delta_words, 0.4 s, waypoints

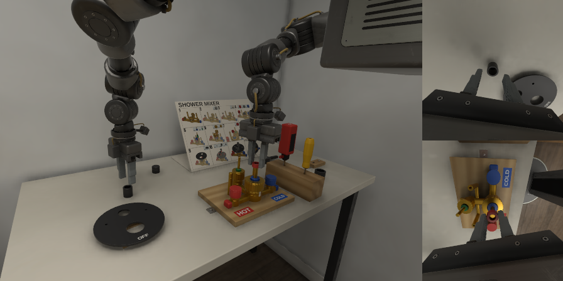R 145 248 625, 0 100 0, 76 -1 -65, 25. L -247 321 639, 0 100 0, 76 0 -65, 46. Base. Camera 386, 1 29 96, 100 -4 0

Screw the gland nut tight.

R down 25 tipaway 0 close 5 L right 0 B500500500
